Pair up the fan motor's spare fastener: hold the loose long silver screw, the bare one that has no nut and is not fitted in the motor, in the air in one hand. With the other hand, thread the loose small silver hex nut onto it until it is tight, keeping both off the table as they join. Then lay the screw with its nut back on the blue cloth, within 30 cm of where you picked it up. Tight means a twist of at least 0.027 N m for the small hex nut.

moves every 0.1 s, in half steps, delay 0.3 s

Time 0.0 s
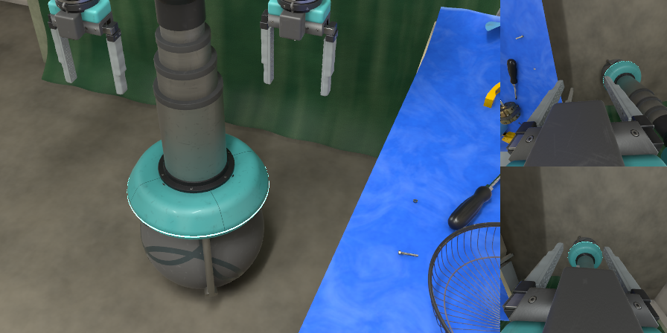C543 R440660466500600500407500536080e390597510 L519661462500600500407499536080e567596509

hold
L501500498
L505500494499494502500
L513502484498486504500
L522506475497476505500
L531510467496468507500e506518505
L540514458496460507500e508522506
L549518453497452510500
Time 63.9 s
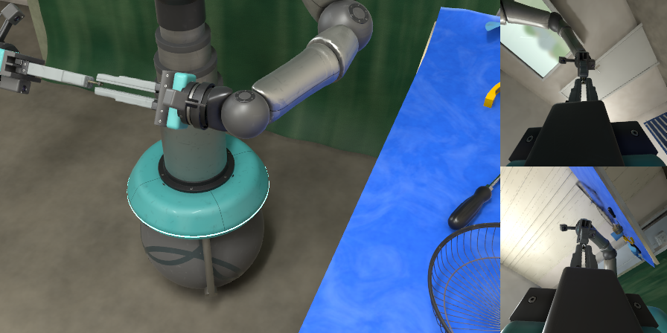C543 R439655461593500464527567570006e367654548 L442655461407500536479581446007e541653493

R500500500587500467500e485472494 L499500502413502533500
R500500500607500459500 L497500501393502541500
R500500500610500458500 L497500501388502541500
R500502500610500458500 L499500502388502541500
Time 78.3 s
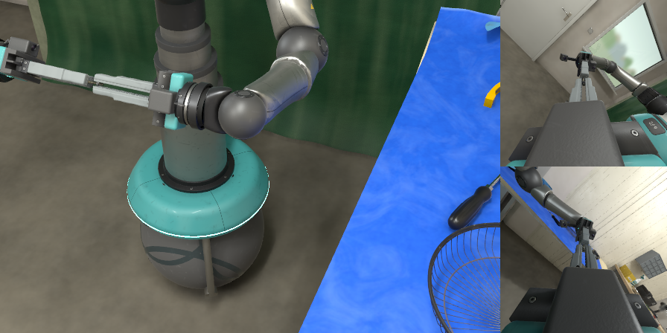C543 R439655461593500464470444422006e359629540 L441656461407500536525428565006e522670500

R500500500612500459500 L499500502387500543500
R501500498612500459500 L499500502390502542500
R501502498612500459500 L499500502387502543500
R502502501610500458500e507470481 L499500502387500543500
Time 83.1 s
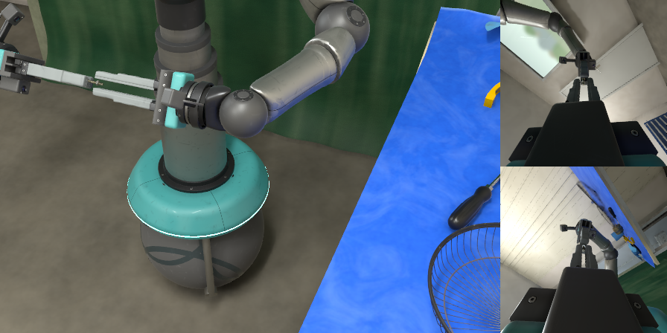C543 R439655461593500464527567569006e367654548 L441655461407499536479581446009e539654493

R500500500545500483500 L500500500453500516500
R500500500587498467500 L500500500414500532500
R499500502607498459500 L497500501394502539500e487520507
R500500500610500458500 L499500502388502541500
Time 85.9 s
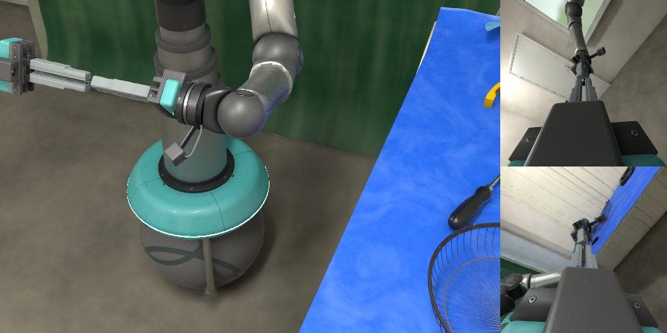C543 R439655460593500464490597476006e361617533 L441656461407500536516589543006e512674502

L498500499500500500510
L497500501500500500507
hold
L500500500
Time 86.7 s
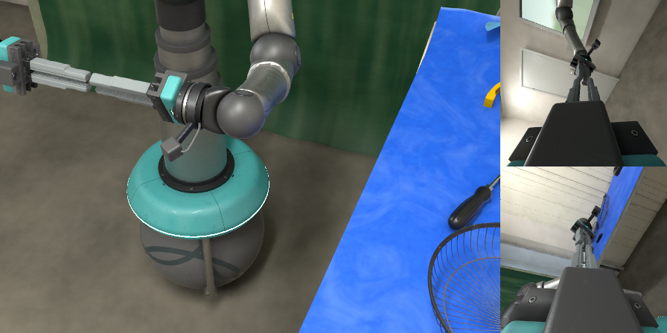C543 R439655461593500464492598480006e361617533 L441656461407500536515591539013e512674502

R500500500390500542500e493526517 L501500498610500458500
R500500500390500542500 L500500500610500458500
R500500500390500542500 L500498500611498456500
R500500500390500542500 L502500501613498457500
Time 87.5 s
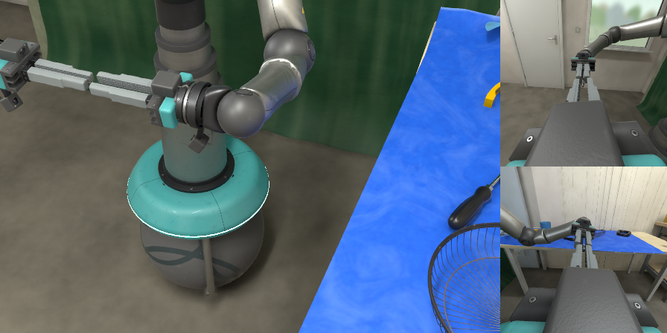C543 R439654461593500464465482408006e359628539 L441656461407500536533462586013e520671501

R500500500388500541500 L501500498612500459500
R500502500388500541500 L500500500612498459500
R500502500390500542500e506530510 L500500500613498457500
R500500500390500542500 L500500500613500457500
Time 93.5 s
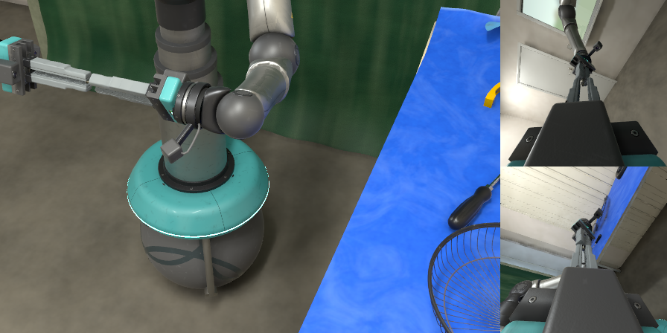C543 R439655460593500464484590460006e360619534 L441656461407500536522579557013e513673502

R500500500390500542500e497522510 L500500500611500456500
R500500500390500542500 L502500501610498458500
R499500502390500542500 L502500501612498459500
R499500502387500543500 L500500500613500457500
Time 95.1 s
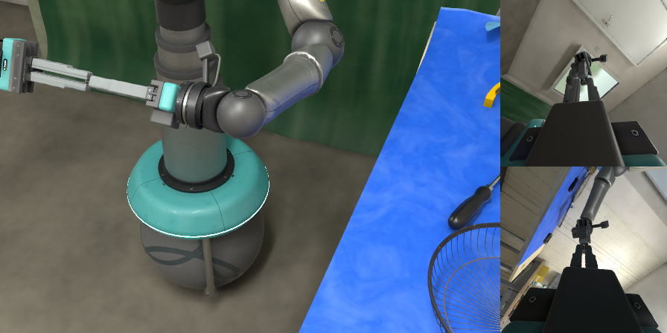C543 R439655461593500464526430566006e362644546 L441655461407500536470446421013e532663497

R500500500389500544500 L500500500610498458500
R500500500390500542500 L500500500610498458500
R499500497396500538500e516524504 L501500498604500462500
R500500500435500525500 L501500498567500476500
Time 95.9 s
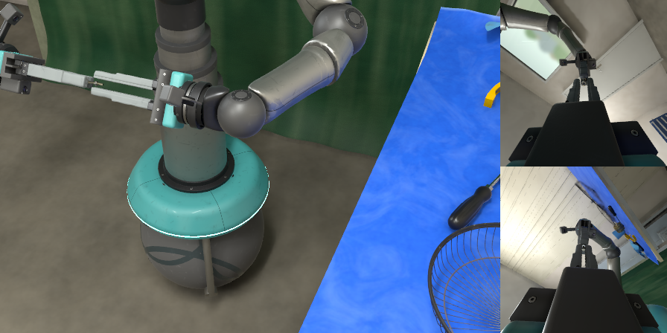C543 R439655461593500464527566570006e367654548 L441655461407500536479581445013e539655493

hold
hold
hold
R500500500508500497500 L500500500492500503500
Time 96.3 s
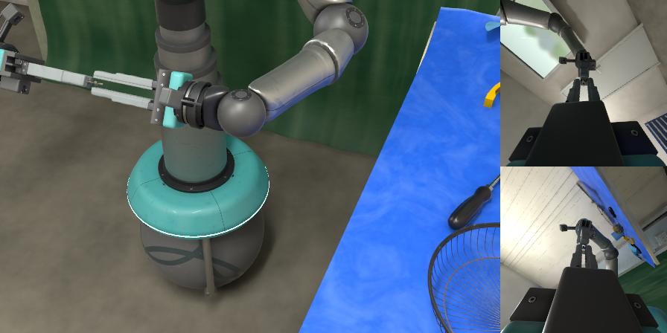C543 R439655461593500464527567569006e367654548 L441655462407500536479581446008e539655493

R500500500545500483500 L500500500455500517500
R500500500586500468500 L499500502413500533500
R500502500606500461500 L499500502393500541500
R500502500610500458500 L499500502390502542500
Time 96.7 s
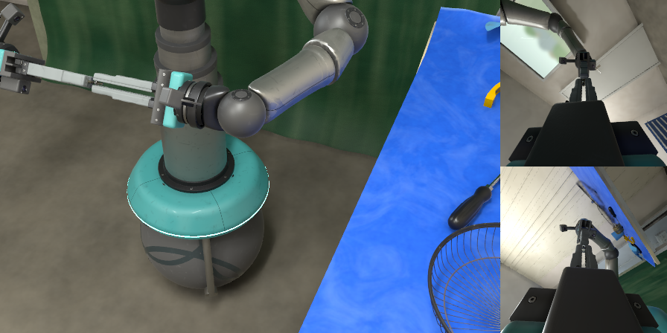C543 R439655461593500464529562573006e366653548 L441655462407500536477578441006e538656494

R500502500613500457500e484468492 L499500502388502541500
R500500500613500457500 L497500501387502543500
R500500500612500459500 L499500502387502543500e480518508
R500500500612500459500 L499500502390502542500
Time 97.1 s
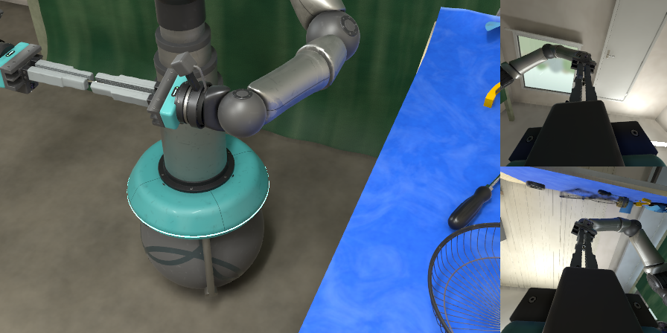C543 R439655461593500464535485592006e363647546 L441656461407500536464507407006e534661496

R501500498612500459500 L499500502387502543500
R501500498612502459500 L497500501387502543500
R501500498610502458500e492468489 L499500502389502544500
R500500500611500456500 L499500502389502544500
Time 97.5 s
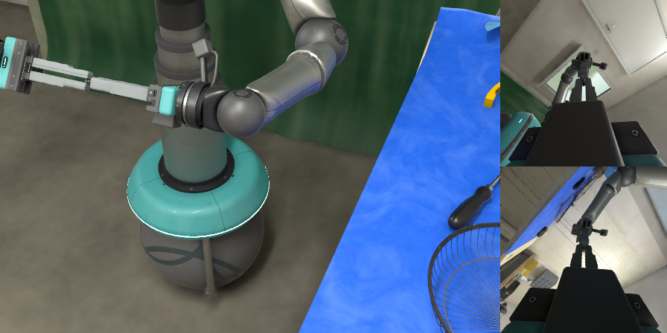C543 R439655461593500464518414548006e361641544 L441656461407500536475428436006e530665498

R500500500613500457500 L499500502388500541500
R501500498612500459500 L497500501388500541500
R501498498610500458500 L499498502389502544500
R503500499610500458500 L499500502389502544500
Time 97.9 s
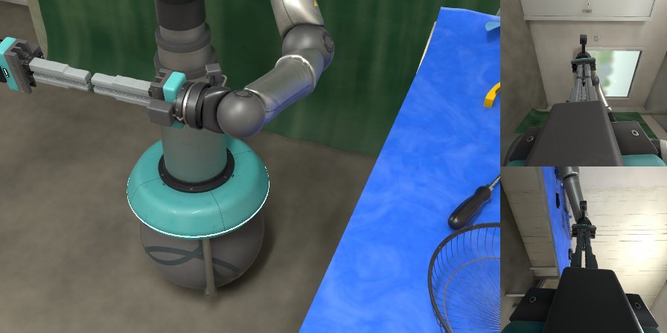C543 R439655461593500464488405470006e359634542 L441656461407500536504401510006e524669500

R502500501612500459500e499464484 L499500502387502543500
R500498500612500459500 L498500504388502541500
R501498498611500456500 L497500501388500541500
R501500498611500456500 L499502502387500543500e487506504
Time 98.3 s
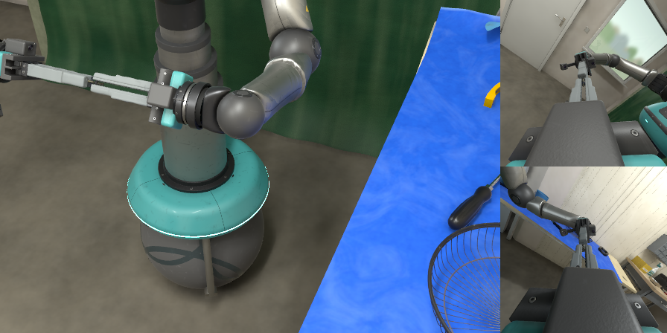C543 R439655461593500464466464413006e359628539 L441656461407500536530445578006e519672501

R501500498610500458500 L499502502389502544500
R501498498610500458500 L499502502390502542500
R501498498611500456500e510468480 L499500502388502541500
R501498498604500460500 L499500502394502539500e485504503
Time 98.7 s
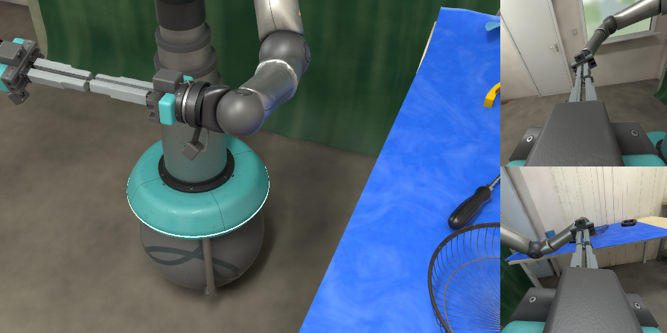C543 R439655461593500464468548418006e359622536 L441656461407500536534528590006e515673502

R501500498567500476500 L499500502432500526500
R501502498525500491500 L499502502475500509510
L501498503496502503507
L499500502
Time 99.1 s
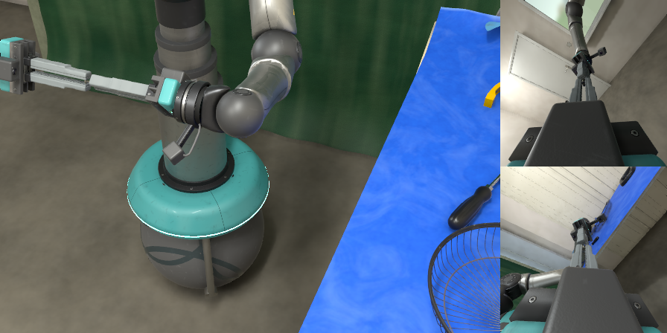C543 R439655461593500464490597476006e361617533 L441656461407500536517589542006e512674503

hold
R501500503492500503500 L500500500506500497500
R501500503455500517500 L500500500545500483500
R502500501413500533500e494518512 L500500500587500467500
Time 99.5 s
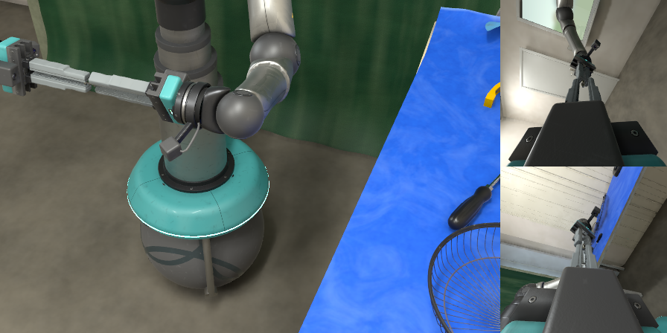C543 R439655460593500464492598481006e361617533 L441656462407500536515591538016e512674503

R500498500393498541500 L500500500607498459500
R500498500390498542500 L501500498610498458500
R500500500390500542500 L500500500610500458500
R500500500388500541500 L501500498611500456500
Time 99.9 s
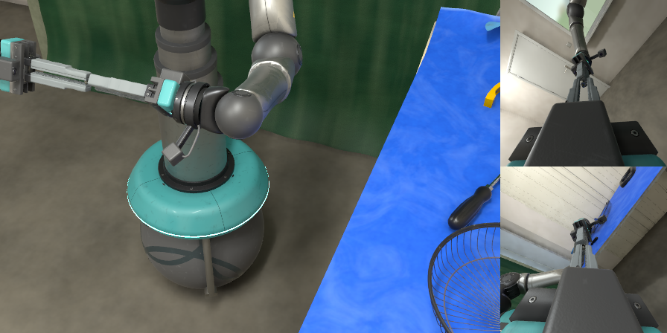C543 R439655461593500464478579443006e360620535 L440656462407500536528564572013e514673502

R502500501388500541500e497526514 L501498498613500457500
R500500500390500542500 L500500500613498457500
R500500500390500542500 L500500500610498458500
R500500500388500541500 L502500501612500459500
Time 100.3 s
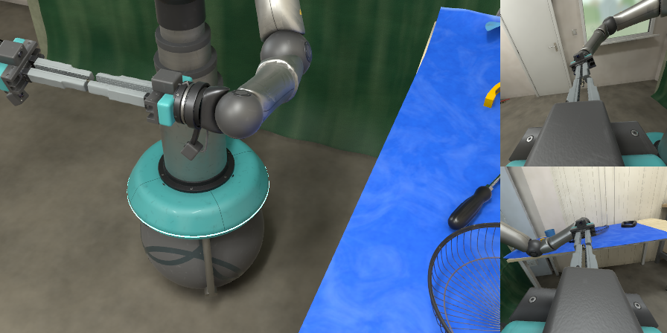C543 R439655461593500464464503407006e359627538 L441656461407500536536483592013e519672501

R500500500388500541500 L500498500612500459500
R500500500390500542500 L500498500610500458500
R499500502390500542500e502526513 L500500500611500456500
R500500500388500541500 L501500498613498457500
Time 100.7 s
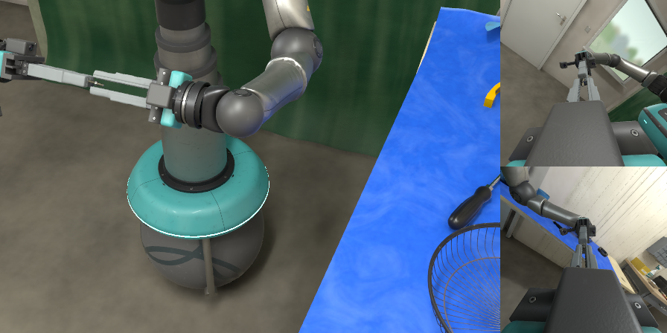C543 R439655461593500464476426437006e359633541 L441656462407500536518413546013e523670500

R500500500388500541500 L500500500612498459500
R500502500390500542500 L502500501612500459500
R500500500390500542500e507526508 L501500498612500459500
R501500498390500542500 L501500498610498458500
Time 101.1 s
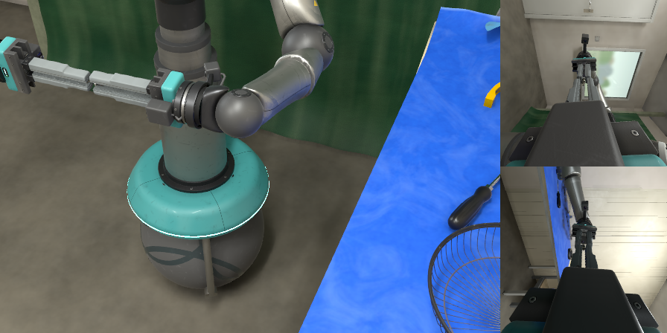C543 R439655461593500464505401513006e360640544 L441655462407500536488406468013e528667499

R502500501388500541500 L500500500610498458500
R502500501388500541500 L500498500612500459500e526472489
R500500500390500542500 L500500500612500459500
R499500497390500542500e513524505 L501500498612498459500
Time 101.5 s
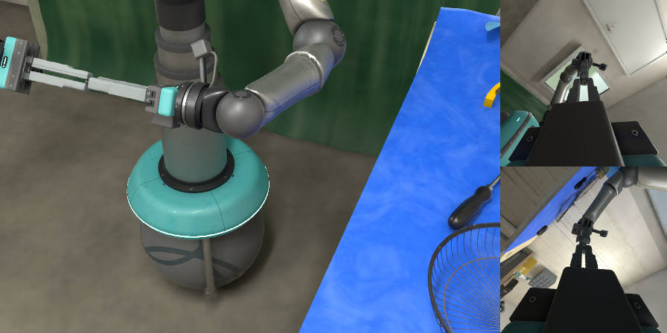C543 R439655460593500464531447579006e362646546 L441656462407500536466466412013e533663497

R500500500390500542500 L501500498612498459500
R498500499398500539500 L501500498604500462500
R500500500435500525500 L501500498566500473500
R501500498475500509500 L500500500525500491500
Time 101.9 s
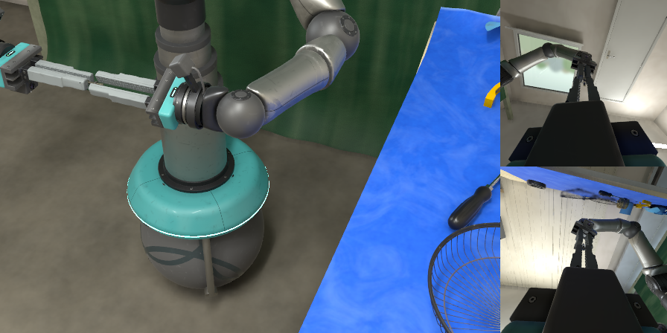C543 R439655461593500464534531589006e365652547 L441655462407500536469550419013e537657494

hold
R500500500
hold
hold
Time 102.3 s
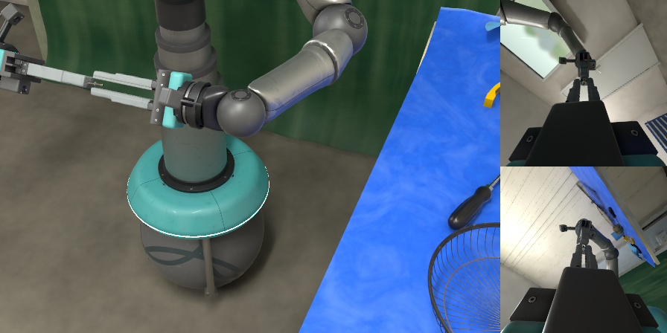C543 R439655460593500464527567569006e367654548 L441655462407500536479581446013e539655493

L501502498
hold
L500500500500500500487
hold
hold
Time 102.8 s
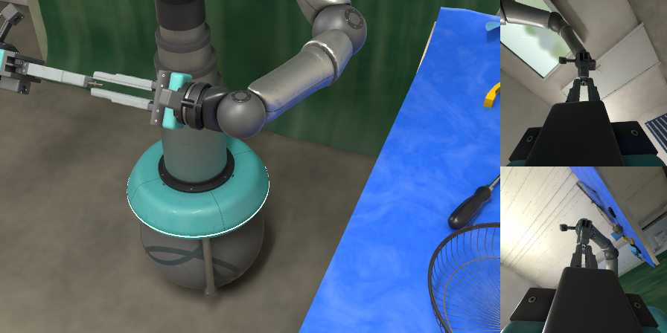C543 R439655460593500464527567569006e367654548 L441656461407500536478581446013e538655493

hold
R500500500508500497500 L500500500492500503500
R500500500545500483500 L500500500453500516500
R500500500585500467500 L500500500414500532500
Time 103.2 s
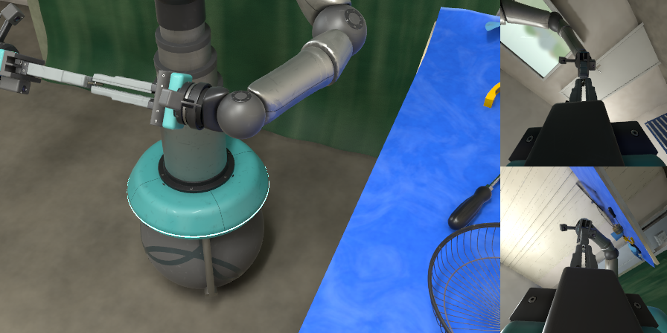C543 R439655460593500464527567569006e367654548 L441656461407500536479581446006e538655493

R498500499607500459500e481468493 L499500502394502539500
R498500499612500459500 L499500502390502542500
R499500497612500459500 L500500500389502544500
R501500498612500459500 L500500500387500543500
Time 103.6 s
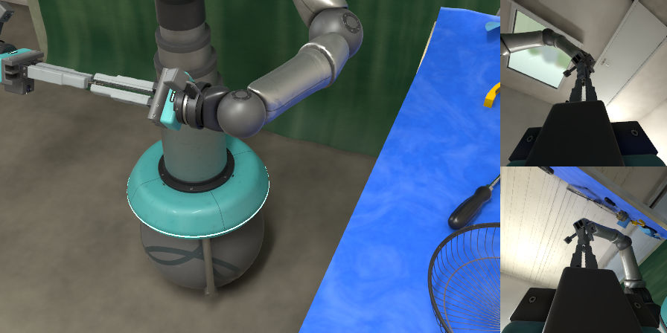C543 R439655461593500464535517592006e365650547 L441656461407500536467538414006e536659495

R500502500610502458500 L499500502388500541500
R500502500613502457500e489468492 L499500502387502543500
R500502500613500457500 L499500502387502543500
R501502498610500458500 L497500501390502542500e481514506
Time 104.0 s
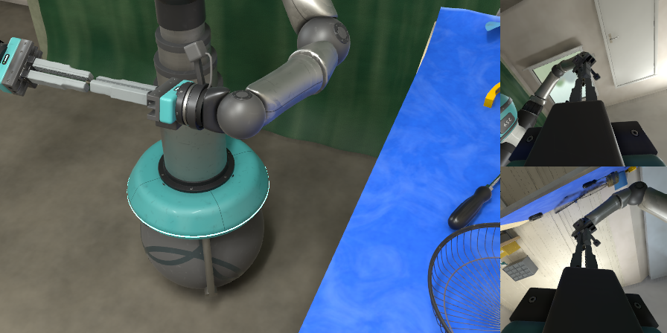C543 R439655460593500464528436572006e362644545 L441656461407500536468454417006e531664497

R500502500610500458500 L499500502390502542500
R500500500612500459500 L499498502387502543500
R500500500612500459500 L497500501387500543500
R502500501612500459500e496466487 L497500501387500543500
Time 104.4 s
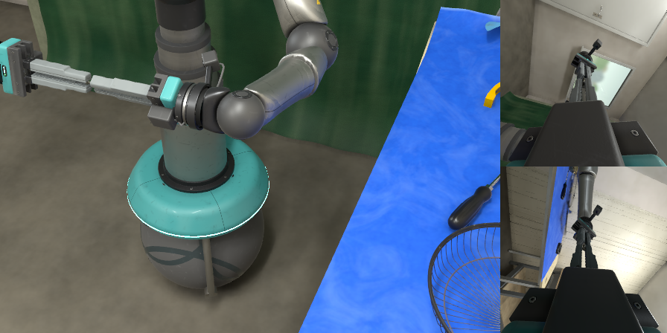C543 R439655460593500464500400500006e360638543 L441656461407500536492402480006e527667499

R502500501611500456500 L499500502387502543500
R502500501611500456500 L500500500387502543500
R500500500610500458500 L497502501390502542500
R500500500610498458500e502462479 L497502501390500542500
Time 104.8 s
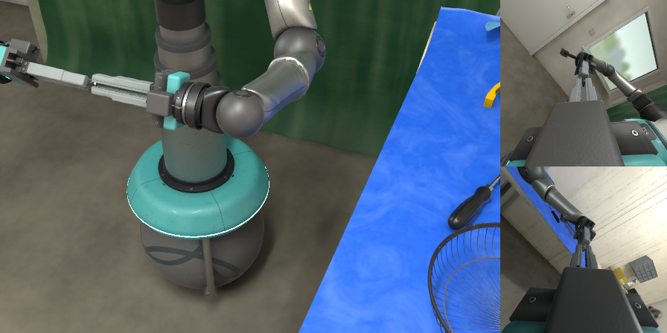C543 R439655460593500464472436429006e359632541 L441656461407500536522421557006e521670501

R503498499613498457500 L499500502388500541500
R503498499612500459500 L500500500388502541500
R502498501610500458500 L499500502387502543500
R500498500610500458500 L499502502389502544500
